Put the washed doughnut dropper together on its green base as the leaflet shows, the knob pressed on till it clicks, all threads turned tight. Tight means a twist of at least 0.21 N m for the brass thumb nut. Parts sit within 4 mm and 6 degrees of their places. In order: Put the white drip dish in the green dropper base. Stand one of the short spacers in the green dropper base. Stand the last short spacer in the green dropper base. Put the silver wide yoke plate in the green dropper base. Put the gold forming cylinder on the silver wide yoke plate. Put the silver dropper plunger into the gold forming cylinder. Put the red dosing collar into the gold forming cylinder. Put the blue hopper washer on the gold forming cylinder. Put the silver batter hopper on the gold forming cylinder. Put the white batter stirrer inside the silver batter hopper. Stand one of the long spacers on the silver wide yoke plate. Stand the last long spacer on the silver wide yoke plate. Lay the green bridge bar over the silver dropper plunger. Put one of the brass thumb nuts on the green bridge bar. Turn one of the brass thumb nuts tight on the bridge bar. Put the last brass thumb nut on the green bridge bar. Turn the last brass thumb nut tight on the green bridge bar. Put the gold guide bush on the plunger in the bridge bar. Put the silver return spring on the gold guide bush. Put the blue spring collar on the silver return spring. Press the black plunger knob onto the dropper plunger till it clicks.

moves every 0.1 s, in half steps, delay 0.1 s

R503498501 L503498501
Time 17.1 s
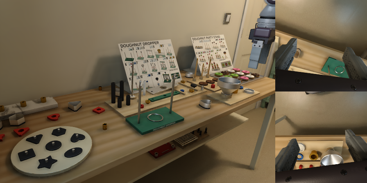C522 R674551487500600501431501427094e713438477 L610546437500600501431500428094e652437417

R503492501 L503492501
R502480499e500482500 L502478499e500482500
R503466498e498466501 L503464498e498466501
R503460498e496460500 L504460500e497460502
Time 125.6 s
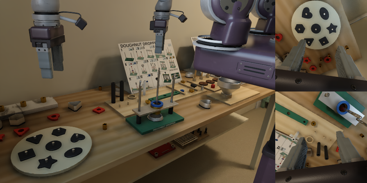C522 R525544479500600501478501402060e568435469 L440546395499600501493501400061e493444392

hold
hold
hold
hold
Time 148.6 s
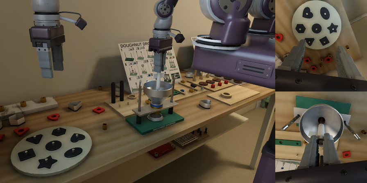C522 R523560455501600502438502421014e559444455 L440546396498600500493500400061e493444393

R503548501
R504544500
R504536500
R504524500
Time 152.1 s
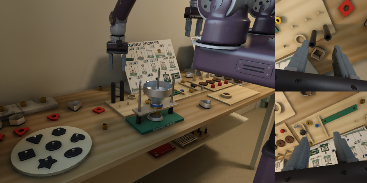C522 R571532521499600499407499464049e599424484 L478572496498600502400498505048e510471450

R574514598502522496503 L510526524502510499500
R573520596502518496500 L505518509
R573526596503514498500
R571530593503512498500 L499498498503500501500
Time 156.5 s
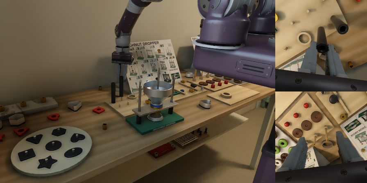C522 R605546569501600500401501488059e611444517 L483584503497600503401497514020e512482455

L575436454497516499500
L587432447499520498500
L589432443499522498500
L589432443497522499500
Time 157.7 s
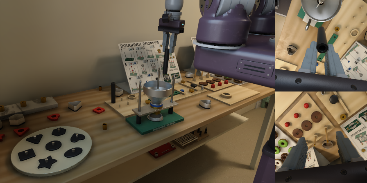C522 R605546569501600500401501488059e611444518 L535542473498600504420496560020e545430429

L525502483499510498500
L513506490
hold
hold
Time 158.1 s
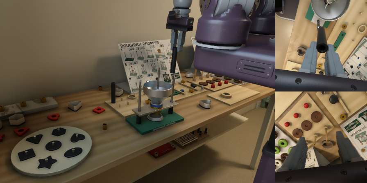C522 R605546569501600500401501488059e611444518 L542541469499600504425496566020e548428426

hold
hold
L507498496497500499500
R501498497 L511498495496500498500
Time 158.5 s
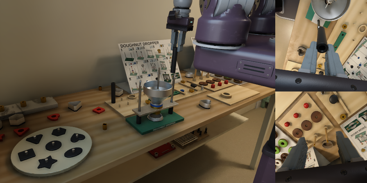C522 R605546569501600500401501488059e611444518 L542541469499600504425497566020e548428426

L510500496
L504500495499500498500
L500498496
hold
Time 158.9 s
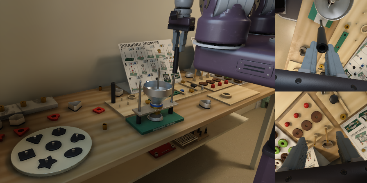C522 R605547569501600500401501488059e611444518 L543541469500600502425499566020e548428426

hold
hold
L501502497
L501506497501500502500
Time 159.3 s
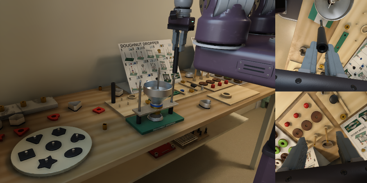C522 R605546569501600500401501488059e611444518 L543541469500600502425499566020e548428426

L501508497
L501508497
L501506497
L501508497
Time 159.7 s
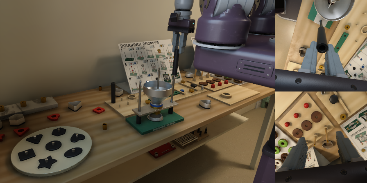C522 R605546569501600500401501488059e611444518 L543543469500600502425498566020e548429428

L501508497
L501508497
L500508496
L498508497
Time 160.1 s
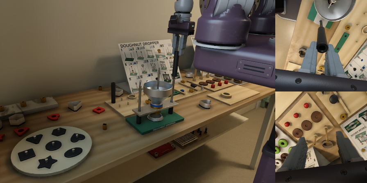C522 R605546569501600500401501488059e611444518 L544545469500600502425498566020e548430429

L500508496
L501508497
L501508497
L501508497
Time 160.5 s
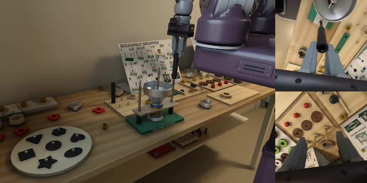C522 R605546569501600500401501488059e611444518 L543547469500600502425498566020e548431430

L501504497
hold
hold
L500500496
L500502496
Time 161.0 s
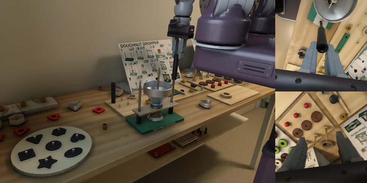C522 R605546569501600500401501488059e611444518 L543548469499600502425498566020e548432431

L501518497
L499536498
L499550498
L501554497
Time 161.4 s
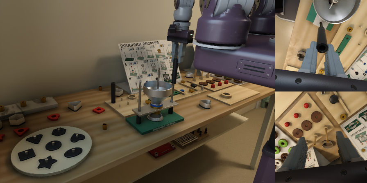C522 R605546569501600500401501488059e611444518 L543554469500600502425499566020e548435434

L500554496
L500554496
L500554496
L501552497
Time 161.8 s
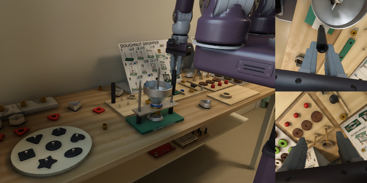C522 R605546569501600500401501488059e611444518 L543567469499600502425499566020e546444442

L501542497
L501530497
L501514497
hold
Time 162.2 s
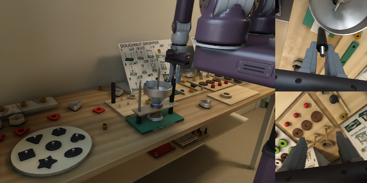C522 R605546569501600500401501488059e611444518 L543576469499600502425498566020e546451448

hold
L501498497500500500513
hold
hold
hold
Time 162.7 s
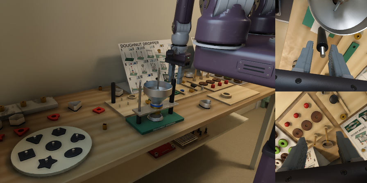C522 R605546569501600500401501488059e611444518 L543576469499600502425498566033e546452448

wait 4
L498500497
hold
hold
L500468496
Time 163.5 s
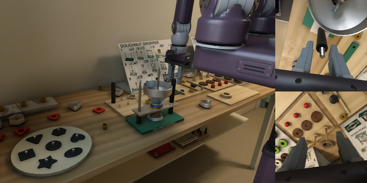C522 R605546569501600500401501488059e611444518 L543576469499600502425498566033e546452448

L498436497
L483420503500494500500
L462422511499488498504
L434454519499480498500
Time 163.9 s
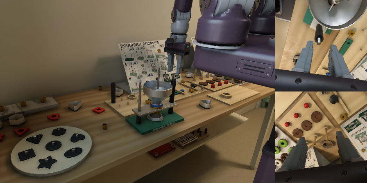C522 R605546569501600500401501488059e611444518 L541562470499600502423498564033e545443442

L410494529500474500500
L397518535498472501500
L392526538498472501504
L391528536498474501500
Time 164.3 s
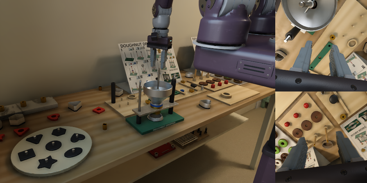C522 R605547569501600500401501488059e611444518 L521562477500600501413500549041e535444441

L391528536501476502500
L391528536502478503500
L393528535501480502504
L397528535501482502500
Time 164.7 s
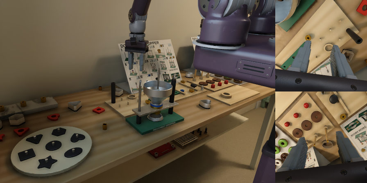C522 R605546569501600500401501488059e611444517 L497568485501600501406500533045e521455446

L400528533499486503500
L413524527499488503500
L431520521502490503500
L454522514504494502500
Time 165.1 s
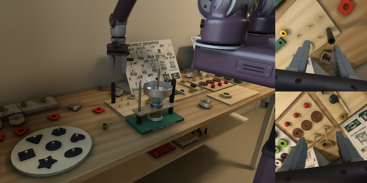C522 R605547569501600500401501488059e611444517 L477574492501600500403501523045e509470449

L474524507
L488518500501498502500
hold
hold
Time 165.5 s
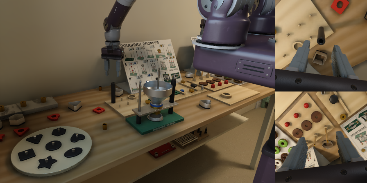C522 R605546569501600500401501488059e611444517 L472578494500600500402500521045e506478449

hold
L500522500500500500494
L500546500500500500492
L501554497
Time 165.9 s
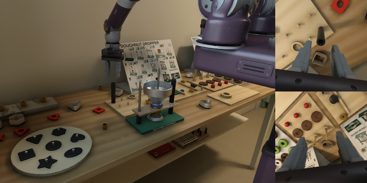C522 R605546569501600500401501488059e611444517 L472582494500600500402500521037e506480450

L501550497
L501540497
L501526497
L501512497
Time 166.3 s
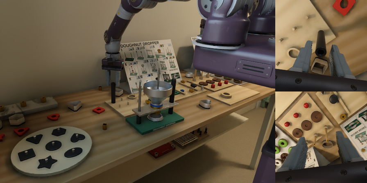C522 R605547569501600500401501488059e611444517 L472592494500600500402500521037e505490451

hold
hold
L501498497500500500479
hold
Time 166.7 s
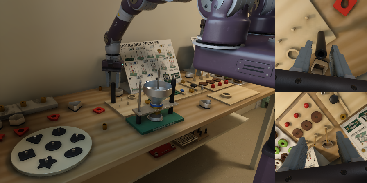C522 R605546569501600500401501488059e611444517 L472593494500600500402500521037e505491451

hold
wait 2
L501496497501500502494
hold
L501498497
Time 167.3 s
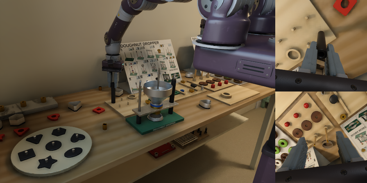C522 R605546569501600500401501488059e611444517 L472593494499600500402499521020e505491451

hold
L500494496
L499476498
L502458496
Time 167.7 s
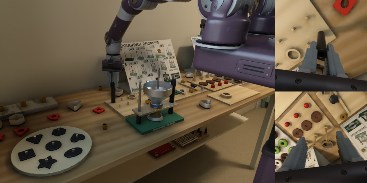C522 R605547569501600500401501488059e611444517 L472593494499600501402499521020e505491451

L509442485500506500500
L517434471500512500500
L526426454499518498500
L535420439499524498500
